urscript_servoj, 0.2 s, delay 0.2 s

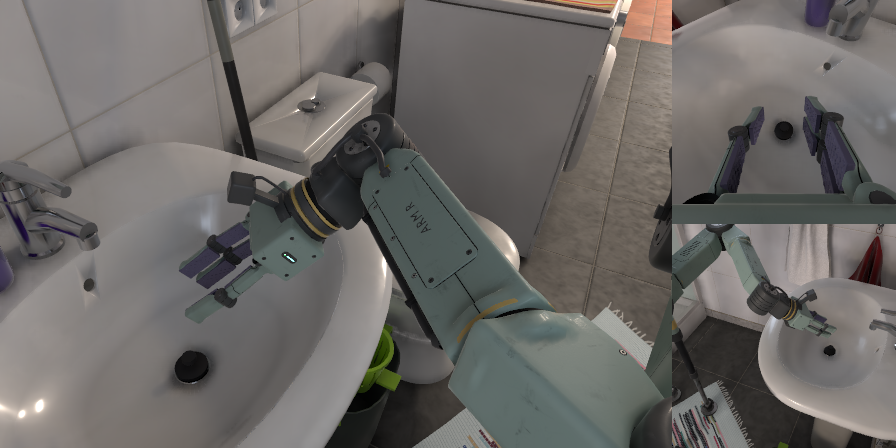R joints -87 101 86 135 133 83 -91, 699 228 857, 63 49 -61, 61 -79 0, 48. Torso joints 545. Camera 389 503 1281, 35 -68 -65, -88 -47 1
servoj([-1.5222, 1.7580, 1.5078, 2.3579, 2.3138, 1.4552, -1.5939])
rq_move(154)
set_torso([0.545])

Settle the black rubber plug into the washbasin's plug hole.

servoj([-1.5382, 1.7981, 1.4152, 2.4110, 2.2668, 1.5143, -1.6101])
